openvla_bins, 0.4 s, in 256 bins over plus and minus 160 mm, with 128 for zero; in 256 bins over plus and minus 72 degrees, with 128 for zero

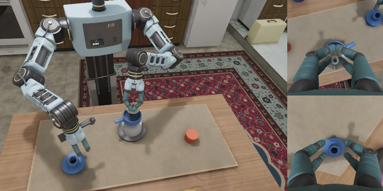R -262 210 818, 0 69 72, 59 58 -56, 44, tips 19 -30 131, 19 30 131, -19 31 131, -19 -30 131. L -48 50 881, -9 93 35, -100 -9 -1, 0, tips 19 8 130, 19 -5 130, -19 -15 131, -19 15 131. Base. Camera 883, 7 -68 -73

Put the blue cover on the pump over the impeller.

103 153 130 129 115 121 100 128 128 128 128 128 128 128 128 128 128 128 128 127 128 128 128 128 128 0 128 129 128 128 128 128 128 128 128 128 128 128 128 128 128
